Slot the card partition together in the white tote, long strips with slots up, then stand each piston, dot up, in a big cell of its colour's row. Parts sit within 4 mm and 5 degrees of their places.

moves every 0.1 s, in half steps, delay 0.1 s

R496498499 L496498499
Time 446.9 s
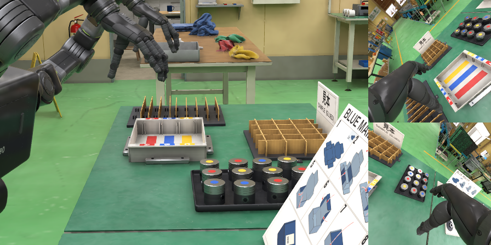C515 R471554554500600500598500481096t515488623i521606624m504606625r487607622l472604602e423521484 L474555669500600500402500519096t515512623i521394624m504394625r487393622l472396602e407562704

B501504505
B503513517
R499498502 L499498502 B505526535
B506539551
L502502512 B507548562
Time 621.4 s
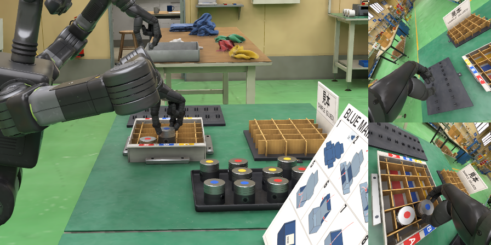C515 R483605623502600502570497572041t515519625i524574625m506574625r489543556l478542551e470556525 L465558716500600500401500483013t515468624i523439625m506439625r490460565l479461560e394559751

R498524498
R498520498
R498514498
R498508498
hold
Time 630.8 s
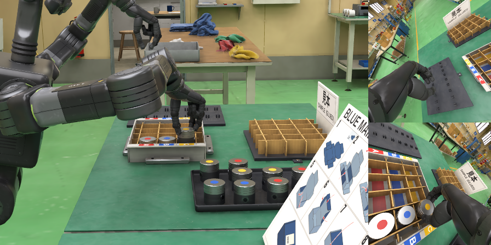C515 R497605623502600502570498571040t515518624i524574626m506574625r490543556l478542551e471559526 L465558716500600500401500483013t515468624i523439625m506439625r490460565l479461560e394558751

R498520498
R498514498
R498508498
hold
hold
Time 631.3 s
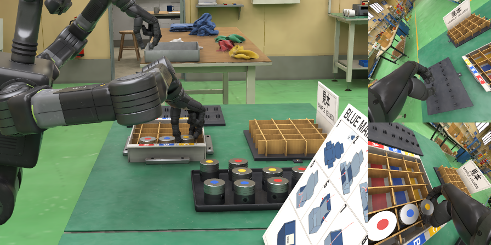C515 R497610624502600502570498571040t515519624i524574626m506574625r490543556l478542551e472561526 L465558716500600500401500483013t515468624i523439625m506439625r490460565l479461560e394558751

Rt500505499i500497499m500497499
R500498498t500499500i500499500m500499500
R500494498i500501500m500501500
R500488500t500499500i500502500m500502500
R500478500t500498500i500503500m500503500
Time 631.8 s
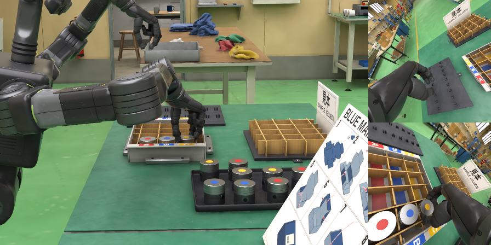C515 R497610624501600502570498571043t515517624i524575626m506575626r490543556l478542551e472561526 L465558716500600500401500483013t515468624i523439625m506439625r490460565l479461560e394558751

R502466500500502500500t500497500i500503500m500503500e498480506
R508456488500508500500t500493500i500507500m500508500r500498503l501498503e492472498
R514448474500514500500r500499503l500499503
R524456452500524500500r500498507l500499504
R534466438500534500500r500500504l501498504
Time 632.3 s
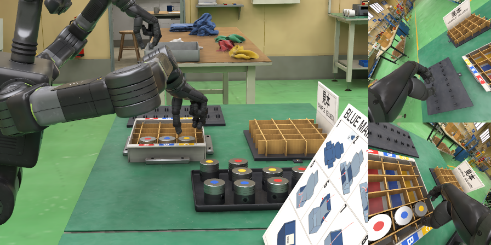C515 R499600621501600502575498567057t515511624i524583625m506583626r490542559l478541553e469556524 L465558716500600500401500483013t515468624i523439625m506439625r490460565l479461560e393558751

R540480430500540500500r500499503
R540488430500540500500r500500502l501499504
R540494428500540498500r500500502l500500502
R542496428498540498500r500500502
R540498428498540500500r500500502l500500501
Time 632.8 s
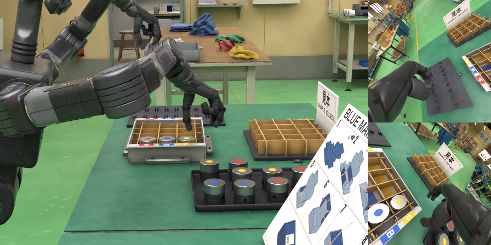C515 R509597604502600501592497538059t515510624i524583625m506584626r490541564l478539558e464556516 L465558716500600500401500483013t515468624i523439625m506439625r490460565l479461560e393558751

R540498430500540500500l501500501e486496482
R540498430500540500500r500499501
R540498430500540500500
R540504428498538500500
R540508430498538498500
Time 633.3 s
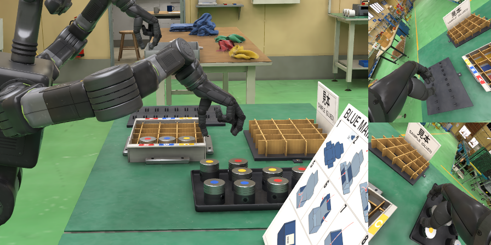C515 R520597586502600501600498504059t515510624i524583625m506584626r490540566l479539559e461556512 L465558716500600500401500483013t515468624i523439625m506439625r490460565l479461560e394558751

R534514438498534498500
R528518448500530500500
R520524464500520500500
R512526478500512500500
R504520490500506500500
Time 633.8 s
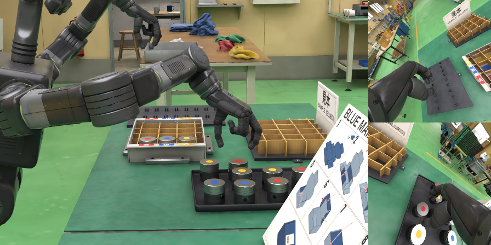C515 R528602574502600499598498480059t515510624i524583625m506584626r490540566l479539559e461559511 L465558716500600500401500483013t515468624i523439625m506439625r490460565l479461560e394558751

hold
hold
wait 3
R498496500
hold
hold
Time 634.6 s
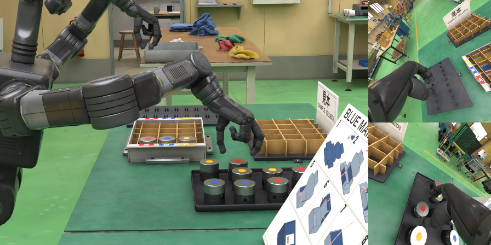C515 R528603573502600499598498478059t515510624i524583625m506584626r490540566l479539559e461559511 L465558716500600500401500483013t515468624i523439625m506439625r490460565l479461560e394558751

R498498500
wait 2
R498506500
R498516500500500498500
R498526500
R498528498
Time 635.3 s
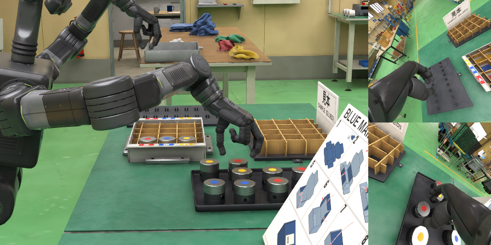C515 R528606573503600499598497478059t515510624i524583625m506584626r490540566l479539559e461560510 L465558716500600500401500483013t515468624i523439625m506439625r490460565l479461560e394558751

R498524498
R498516498
hold
R498502498
hold
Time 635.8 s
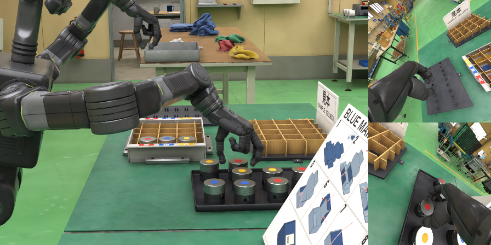C515 R528610573503600499598497478059t515510624i524583625m506584626r490540566l479539559e462562510 L465558716500600500401500483013t515468624i523439625m506439625r490460565l479461560e394558751

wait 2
Rt500503500i500497500m500497500
Rt500509500i500492500m500491500
Rt500503500i499499500m500499500
Rt501507500i499497500m500497499r500500499l500500499
Rt500502500i500496500m500496500r500500501l500500501
Rt500504500m500495500
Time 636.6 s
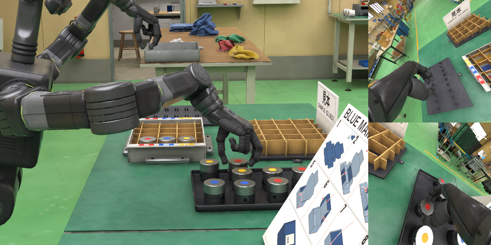C515 R528610573503600499598497478046t515517624i523578626m506578625r490540565l479539559e461562510 L465558716500600500401500483013t515468624i523439625m506439625r490460565l479461560e394558751

Rt500504500i500495500m500495500r500500501l500500501
Ri500499500m500500499r500500499
Rt501509499i499497499m500498499r500500497l500500498
R498498500t501514497i499494498m500495498l501500497
R498496500i499493499r500500497
R498482500t501514498i499491499m500492499r500500497l501501497e500488504
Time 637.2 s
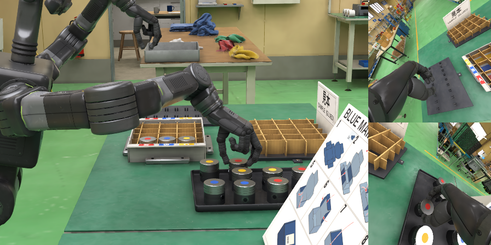C515 R528611573503600499598497478041t515520624i524576625m506575625r490540564l479539557e462562510 L465558716500600500401500483013t515468624i523439625m506439625r490460565l479461560e394558751

R498466500t501513498r500500497e498478504
R498444500r500500497l501500498e498474506
R494432502500498500500t501514497m500494498r500500497l500500498
R478426524500488500500
R456438546500478500500r500501497l500500498
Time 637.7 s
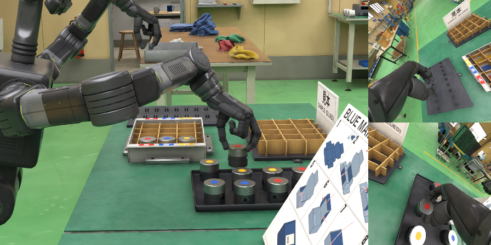C515 R527598575503600499598497481040t515519624i524575625m506573625r490540559l479540554e461556511 L465558716500600500401500483013t515468624i523439625m506439625r490460565l479461560e393558751

R438460568500470500500
R428480576500466500500l500501498
R422494582500462502500
R422496584500462500500r500501499
R420498584500462500500e514486524
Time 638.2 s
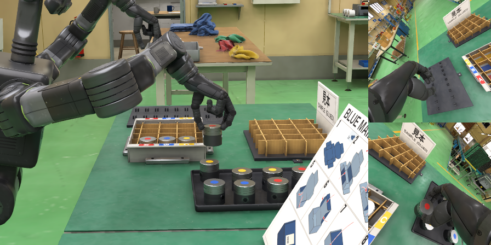C515 R510593594503600500599497510040t515519624i524575625m506573625r490541557l478541552e462553515 L465558716500600500401500483013t515468624i523439625m506439625r490460565l479461560e394558751

R422498582500462500500r500501499l500501499e516484530
R422498582500462502500e518482536
R422498582502460502500e518482540
R424498582502462502500m500496499r499502499e522486546
R424496580502462500500e522486550
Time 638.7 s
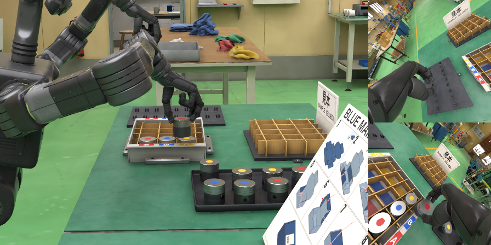C515 R490593615503600501591497542040t515519624i524575625m506573625r490542556l478542551e467548524 L465558716500600500401500483013t515468624i523439625m506439625r490460565l479461560e394558751

R422500580500462500500
R424502578500462500500
R432506572502466502500
R444508560502472502500
R460514540502480500500
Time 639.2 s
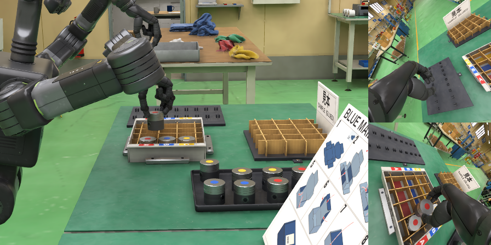C515 R473594634502600501574498567040t515519624i524575625m506573625r490543556l478542551e472546539 L465558716500600500401500483013t515468624i523439625m506439625r490460565l479461560e393558751

R474516524500488500500
R486512510
R494504502502498500500
hold
hold
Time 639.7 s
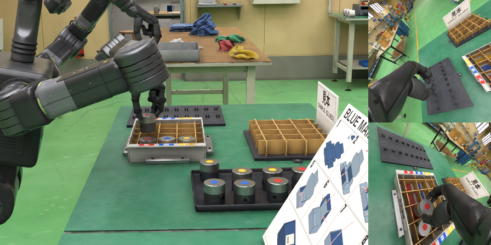C515 R469597637502600502570497571040t515519624i524575625m506573625r490543556l478542551e474547542 L465558716500600500401500483013t515468624i523439625m506439625r490460565l479461560e393558751

hold
hold
hold
R500498496
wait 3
R500506496
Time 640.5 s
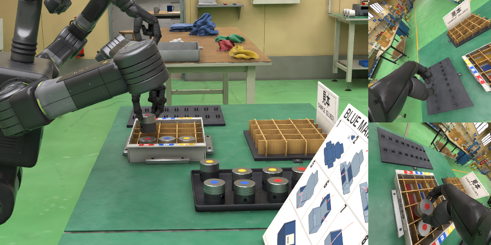C515 R470597637502600502570497571040t515519624i524575625m506573625r490543556l478542551e474548541 L465558716500600500401500483013t515468624i523439625m506439625r490460565l479461560e393558751

R502514494
R502518494
R502518496
R498520496
R496526498
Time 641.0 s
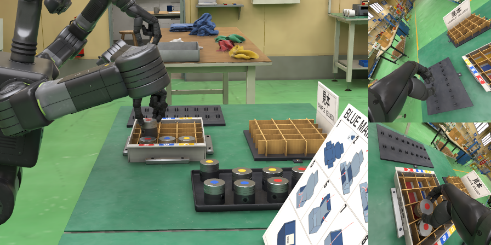C515 R470602636502600502570497571040t515519624i524575625m506573625r490543556l478542551e475551541 L465558716500600500401500483013t515468624i523439625m506439625r490460565l479461560e393558751

R496528498
R498528498e504512508
R498524498e504510504
R498520498e502506506
R498514498500500500500e502504502
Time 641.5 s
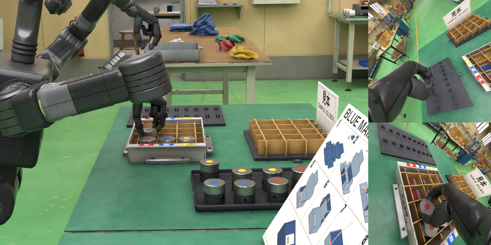C515 R470609636502600502570497571040t515519624i524575625m506573625r490543556l478542551e476554542 L465558716500600500401500483013t515468624i523439625m506439625r490460565l479461560e394559751

R498506498e502506502
R498502498e502504502
hold
hold
hold
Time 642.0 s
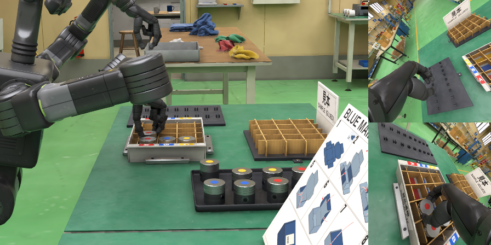C515 R470610636502600502570498571040t515519624i524575626m506574625r490543556l478542551e476554542 L465558716500600500401500483013t515468624i523439625m506439625r490460565l479461560e394559751

hold
Rt500507499i500496499m500498499
R498496498t500499500i500499500m500499500
R500494498i500501500m500501500
R500488500t500498500i500502500m500502500
R502478500t500499500i500503500m500503500
R502468498t500497500i500503500m500503500
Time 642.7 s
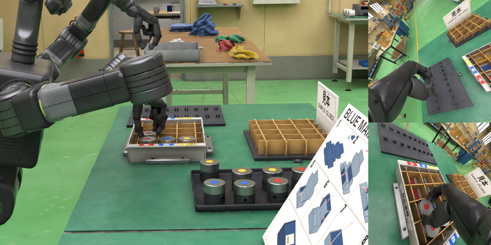C515 R470609637502600502570497571044t514517624i524577625m506575625r490543556l478542551e476553542 L465558716500600500401500483013t515468624i523439625m506439625r490460565l479461560e394558751

R510456488500502500500t500493500i500506500m500507500r500498504l501498504
R522448476500506500500l500499503
R544452452500512500500r500498507l501498506
R560464432500516500500t501498500m500502500r500499504
R572480420500520500500r500500502l500500503
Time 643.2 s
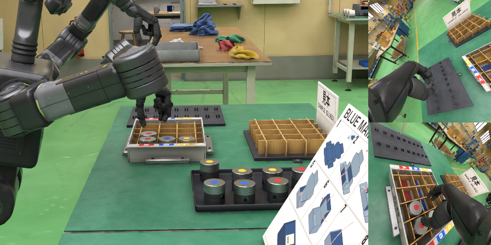C515 R477598631502600502574497567057t514511624i524583625m506583625r490541561l478540556e472550532 L465558716500600500401500483013t515468624i523439625m506439625r490460565l479461560e394558751

R576490418500520500500r500500502l500500502
R578496416500522500500r500500502e470518434
R576498416500522500500e468514440
R576498416500520498500r500500502l501500501
R576498416500520498500l501500501
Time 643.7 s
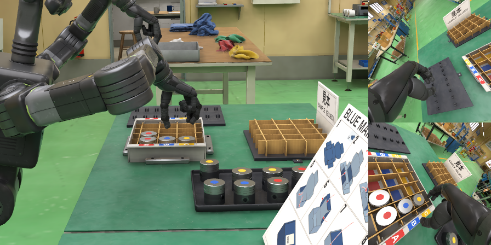C515 R494597612502600502584498554058t515510624i524583625m506583625r490541564l478539558e466554519 L465558716500600500401500483013t515468624i523439625m506439625r490460565l479461560e394559751

R576498416500520500500
R578498416500522500500r500499501
R576498418498520500500
R576498416498522498500
R576496416500522498500e486504484
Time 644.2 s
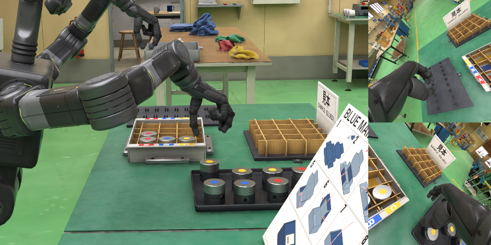C515 R516597590502600501593498537058t515510624i524583625m506583625r490540566l479539559e459559508 L465558716500600500401500483013t515468624i523439625m506439625r490460565l479461560e394559751

R578498416500522498500
R578496418500520498500
R576500418500520500500
R576498416500520498500
R576498418500520498500
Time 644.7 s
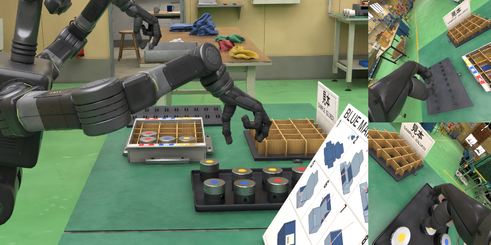C515 R534597571502600501598498521058t515510624i524583625m506583625r490540566l479539559e457561506 L465558716500600500401500483013t515468624i523439625m506439625r490460565l479461560e393558751

R576496418498522498500
R576496418498522500500
R576500420500522498500
R574506422500520498500
R564514432500518498500
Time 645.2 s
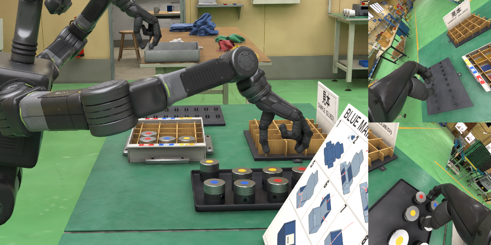C515 R554597550502600500600498503058t515510624i524583625m506583625r490540566l479539559e461562510 L465558716500600500401500483013t515468624i523439625m506439625r490460565l479461560e393558751

R552520444498514498500
R534526464500510498500
R518526482
R506516492
R500504498e502498502
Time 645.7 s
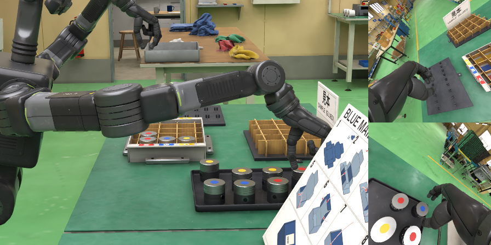C515 R566603538502600500600498492058t515510624i524583625m506583625r490540566l479539559e466565515 L465558716500600500401500483013t515468624i523439625m506439625r490460565l479461560e393558751

Re500492502
hold
hold
hold
hold
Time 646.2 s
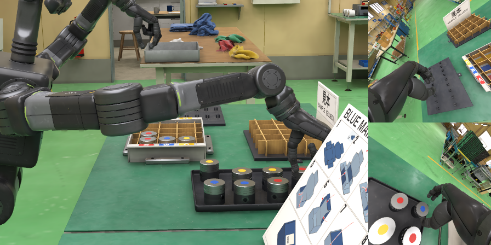C515 R566603538503600500600497493058t515510624i524583625m506583625r490540566l479539559e465564515 L465558716500600500401500483013t515468624i523439625m506439625r490460565l479461560e393558751

hold
R496496502
hold
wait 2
R500508500
R500516500
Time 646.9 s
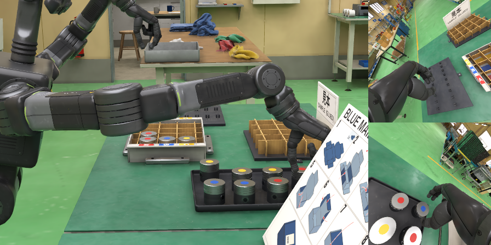C515 R566603538503600500600497493058t515510624i524583625m506583625r490540566l479539559e465564515 L465558716500600500401500483013t515468624i523439625m506439625r490460565l479461560e393558751

R498526500
R498526498498502500500
R498524498
R498516500500500500500
hold
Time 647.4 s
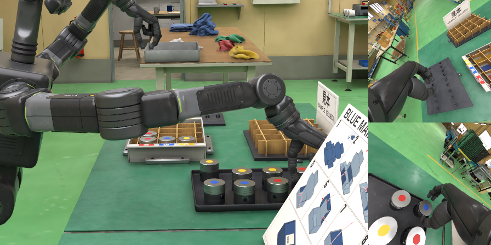C515 R566610538503600499600497492058t515510624i524583625m506583625r490540566l479539559e466566514 L465558716500600500401500483013t515468624i523439625m506439625r490460565l479461560e393558751

hold
R498498500
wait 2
Rt500506500i500494500m500495500
Ri500490500m500490500
Ri500495500m500494500
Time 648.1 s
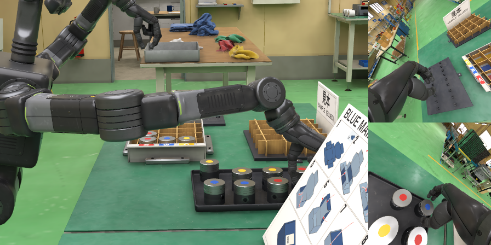C515 R566611538503600500600497492050t515514624i524578626m506579625r490540566l479539559e465567514 L465558716500600500401500483013t515468624i523439625m506439625r490460565l479461560e393558751

Rt500504500i500495500m501495500
Rt500504500i500497500m501497500
hold
Rm500499500
Rt500508499i499496499m499497499r500501498l500500498
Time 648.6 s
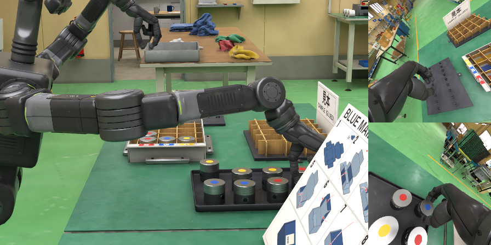C515 R566610538503600500600497492042t515517624i524574625m506574625r490540565l479539558e465567514 L465558716500600500401500483013t515468624i523439625m506439625r490460565l479461560e393558751

Rt501514498i499494499m499495499r500500497
Rt501514498i499493499l501500497
R498488500t501515498i499492499m500493499r500500497
R498474500i499491499m500492498r500500497l501501498
R498452500l500500498
R498430500m500493498r500500497l500500498
R484424516500496500500t501513498i499493498m500494498l500500498
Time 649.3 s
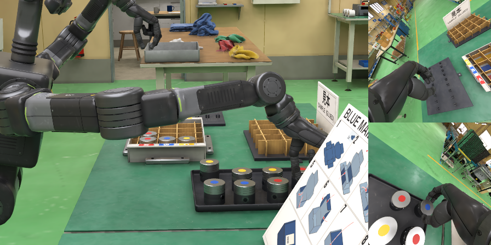C515 R566605538503600500600497492040t515518624i524573626m506573625r490540561l479540555e466564515 L465558716500600500401500483013t515468624i523439625m506439625r490460565l479461560e393558751

R462430544500490500500t501511498m500495498r500501497l500501498
R440454570500482500500t501510499i499495499m500495499r500501497l500501498
R428472584500478500500t501511498i499494499l500501498
R422488590500476500500t501515498i499493499m500494499r500501498
R422496592500476500500l500501499
